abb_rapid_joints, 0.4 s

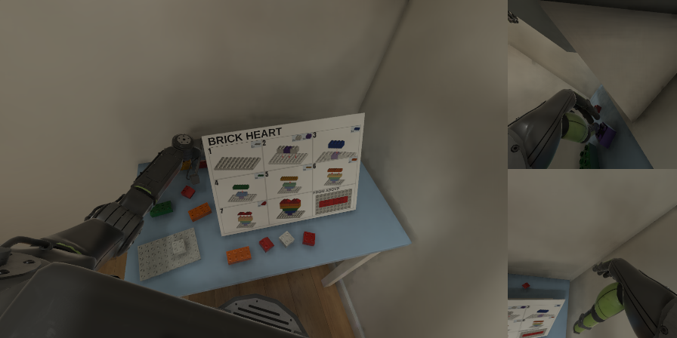R joints 109 17 -59 65 -117 104 -140, 585 -110 550, -1 0 -100, 100 0 -1, 96, tips 15 -12 123, 21 106 124, 4 106 125, -13 107 122, -28 104 102. L joints 28 24 -19 59 103 -60 -105, 567 164 37, 41 -43 -80, -16 83 -53, 2, tips 14 -40 124, 24 -56 126, 6 -56 125, -10 -40 66, -22 -39 59. Torso joints 472. Base. Camera 95 19 651, 58 15 -80, 25 -97 0
T_ROB_R: MoveAbsJ [108.6,16.7,-59.1,64.7,-117.5,104.1,-140.4], vmax, fine, tool0;
T_ROB_R: g_MoveTo 96.0;
T_ROB_R: Set_thumb [14.9,-12.0,123.1];
T_ROB_R: Set_index [21.1,105.6,124.2];
T_ROB_R: Set_middle [3.9,106.2,125.3];
T_ROB_R: Set_ring [-12.5,106.7,121.6];
T_ROB_R: Set_little [-28.1,104.4,102.2];
T_ROB_L: MoveAbsJ [28.0,24.1,-18.9,59.1,102.7,-60.0,-105.3], vmax, fine, tool0;
T_ROB_L: g_MoveTo 1.7;
T_ROB_L: Set_thumb [13.9,-39.7,123.7];
T_ROB_L: Set_index [23.9,-56.5,125.7];
T_ROB_L: Set_middle [6.0,-56.2,124.8];
T_ROB_L: Set_ring [-9.8,-40.4,65.8];
T_ROB_L: Set_little [-21.6,-39.2,59.4];
Set_torso [471.7];
Set_base [0.0,0.0,0.0];

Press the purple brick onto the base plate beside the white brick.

T_ROB_R: MoveAbsJ [108.7,16.6,-59.1,64.3,-117.5,104.1,-140.6], vmax, fine, tool0;
T_ROB_L: MoveAbsJ [24.2,29.2,-17.2,61.8,106.7,-62.4,-106.8], vmax, fine, tool0;
T_ROB_L: g_MoveTo 10.2;
T_ROB_L: Set_thumb [15.9,-30.7,125.7];
T_ROB_L: Set_index [23.5,-55.8,125.0];
T_ROB_L: Set_middle [6.0,-56.4,124.9];
T_ROB_L: Set_ring [-9.8,-40.6,66.5];
T_ROB_L: Set_little [-21.0,-39.0,60.1];
Set_torso [470.8];
Set_base [0.0,-0.1,0.0];
